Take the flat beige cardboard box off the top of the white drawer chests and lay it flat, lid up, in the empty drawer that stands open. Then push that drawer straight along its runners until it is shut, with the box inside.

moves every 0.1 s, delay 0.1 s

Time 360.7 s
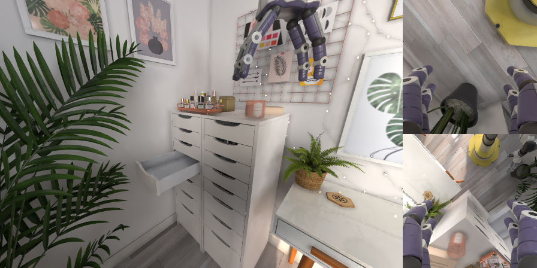C515 R556485365500600500400500491201t529383735i529616735m471616735r471384735e609459277 L407735271496597526506526404202t529617735i529384735m471384735r471616735e411692138

hold
Rt500497499i500503499m500503499r500497499
Rt500489493i500511494m500511494r500489494
Rt500477485i500522487m500522487r500478487
Rt500475481i500527483m500527483r500473483
Rt500481484i500521485m500521485r500479485
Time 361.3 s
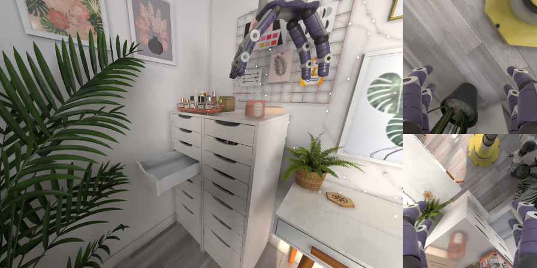C515 R556485365500600500400500491201t529366724i529632726m471632726r471368726e609459277 L407735271496597526506526404202t529617735i529384735m471384735r471616735e411692138

hold
Rt500498496
Rt500500499i500502499m500502499r500498499
Rt500503503i500498501m500498501r500502501
R502503503500499500500t500512511i500487508m500487508r500513508
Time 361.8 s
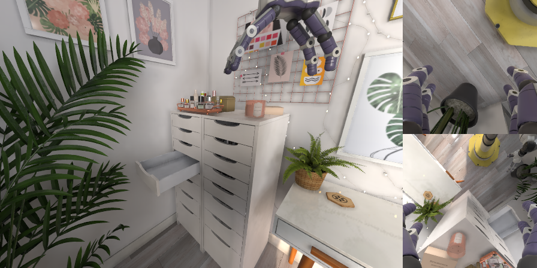C515 R556485365500600500400500491201t529353711i529646716m471646716r471354716e609459277 L407735271496597526506526404202t529617735i529384735m471384735r471616735e411692138

R504509508500497499500t500512511e509506511
R508517517500495498500t500500499i500500499m500500499r500500499e515512522
R513525525499492497500t500508504i500488505m500488505r500512505e518516529
R516529532499489496500t500503503i500497503m500497503r500503503e514518532
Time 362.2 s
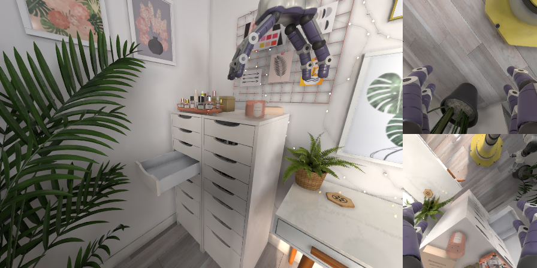C515 R558488369502600501401502487201t529363720i529636722m471636722r471364722e612461281 L407735271496597526506526404202t529617735i529384735m471384735r471616735e411692138

R519530537499486495500t500502503e510519533
R521528539499484494500t500500501
R521524539500483494500t500508504i500486506m500486506r500514506
R519518536500483493500t500502502i500499500m500499500r500501500
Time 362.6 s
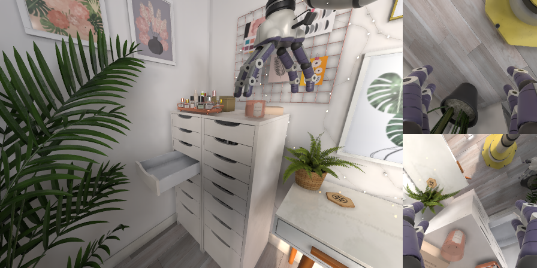C515 R565500383508600500406507468201t529366723i529633724m471633724r471367724e616469294 L407735271496597526506526404202t529617735i529384735m471384735r471616735e411692138

R518512533501483493500t500499500
R516508532501482492500e488506513
R517504529501482492500r500497498e487504510
R514501528502483492500e487503509
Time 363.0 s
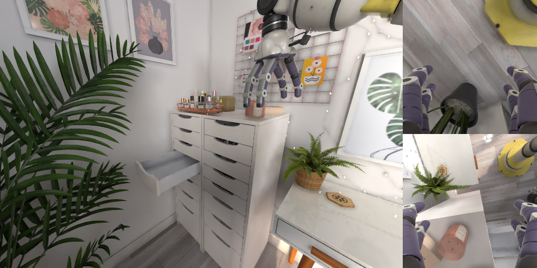C515 R573506397516599501418514444201t529368724i529631725m471631725r471369725e613474304 L407735271496597526506526404202t529617735i529384735m471384735r471616735e411692138

R514499527502483492500e488503508
R513497525502483492500
R512495524502483492500
R511494523502483492500
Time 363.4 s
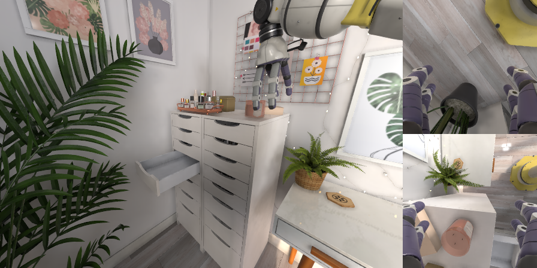C515 R580506408523597506437520425201t529367724i529632725m471632725r471368724e608476309 L407735271496597526506526404202t529617735i529384735m471384735r471616735e411692138

R510493522501483492500
R510491522501483492500
R509491521502483492500
R509491521502482492500
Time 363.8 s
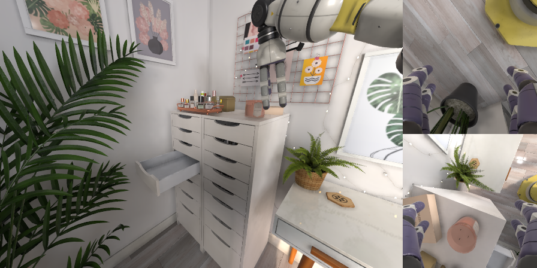C515 R585503418530595512460524412201t529367724i529632725m471632725r471368724e604479313 L407735271496597526506526404202t529617735i529384735m471384735r471616735e411692138

R508491520502483492500
R508491521501483492500
R508491522501483492500
R507491522501482492500
